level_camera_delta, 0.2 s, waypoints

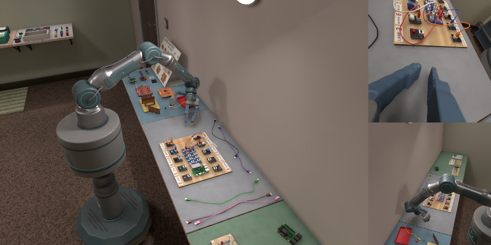R -7 1019 1433, -14 74 -66, -99 -13 7, 21. Base. Camera 1063, -2 58 81, 100 3 0

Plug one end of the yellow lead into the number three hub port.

R521505525469494509500 B500500500
